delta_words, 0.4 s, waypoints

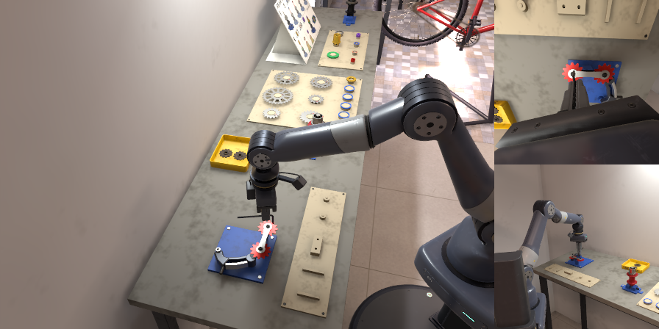R 12 808 690, 0 100 1, 4 1 -100, 3. Base. Camera 929, -3 67 74, 100 4 0

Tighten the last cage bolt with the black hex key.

R near 16 ccw 47 close 2 B500500500
